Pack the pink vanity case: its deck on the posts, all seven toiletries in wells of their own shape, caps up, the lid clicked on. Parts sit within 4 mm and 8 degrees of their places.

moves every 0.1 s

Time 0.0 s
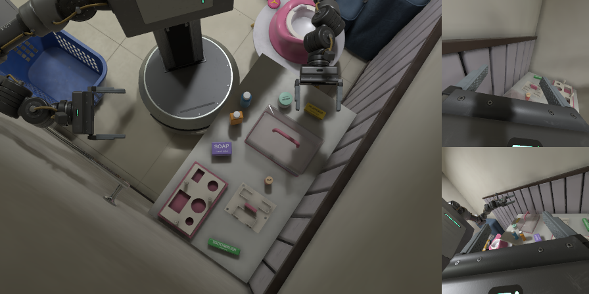C580 R439753316599512503501518402110e321763353 L577784328497507400401512504110e592811451

hold
B500500494
B500500480
R499500500 B500500461
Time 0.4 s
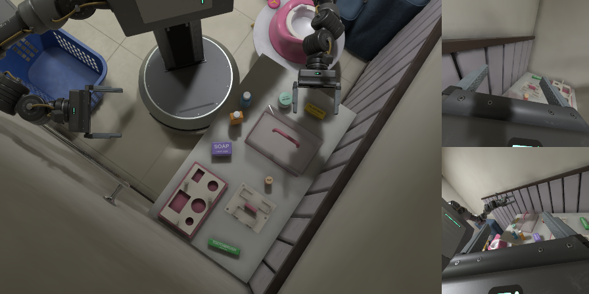C580 R437753316599512501499518402110e319763356 L575784325494507400401512506110e593811448

L498499499 B500500446
B500500438
R498500501 B500500438
L500500500 B500500445
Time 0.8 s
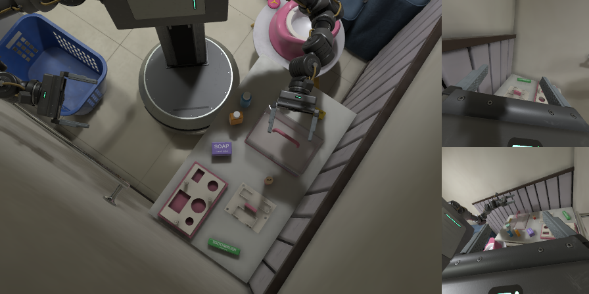C580 R414753323598512482480518404110e309763382 L552784305475507403404512525110e594811425

B500500460
R502499500 B500500479
R502500499 L502501500
R502500499 L503501501
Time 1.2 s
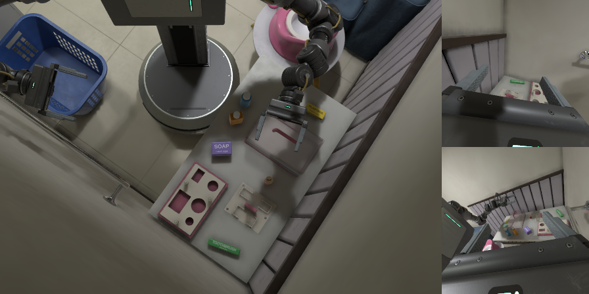C580 R408753326596512476474518405110e305763394 L545784300470507405406512531110e593811415

L502500501
hold
hold
hold
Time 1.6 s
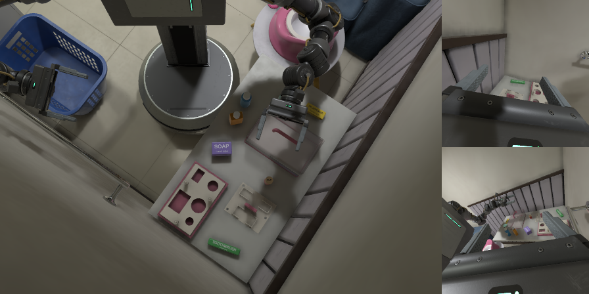C580 R409753326596512476475518405110e305763393 L545784301470507405405512530110e593811415

hold
L501500501500500500464
L505500509501501500500
L510502519502502500500
L515510529506506499500
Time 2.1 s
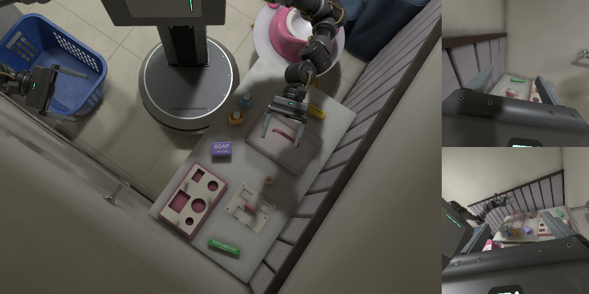C580 R409753326596512476475518405110e305763393 L547785304469508405406511532082e596808420

L518518536510509498500
L521525540512511496500
L521528541513512496500
L521531542514513495500
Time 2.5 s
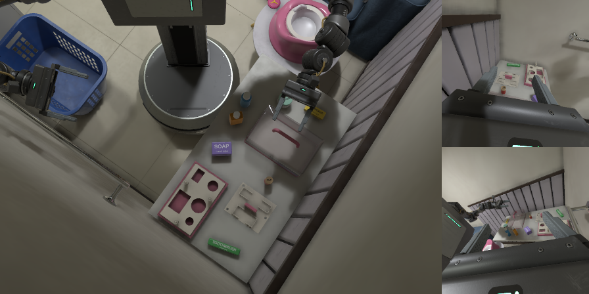C580 R409753326596512476475518405110e305763393 L555793319457523413412509546074e605791437

L521532542514513495500
L521533542513512494500
L521533542513512493500
L520535542513512492500e498491515
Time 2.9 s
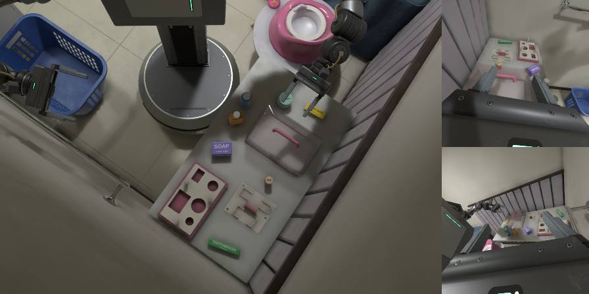C580 R409753326596512476475518405110e305763393 L563806337446542428422506562074e607780449

L520536540513513492500e495503509
L518539539512513491500e496504506
L516541537512512491500e499501501
L512546534512512490500e503498496
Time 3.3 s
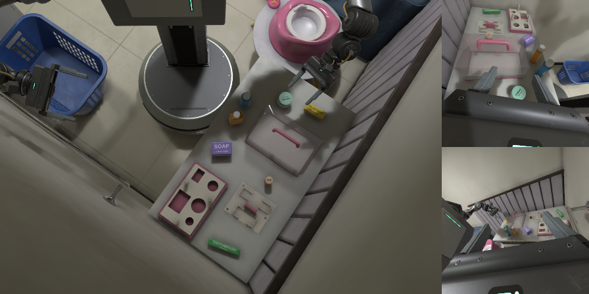C580 R409753326596512476475518405110e305763393 L569819350441557443433503574074e606780452

L507548528511512490500
L499547519509511490500
L493543509507508492500
L490533500504505495500
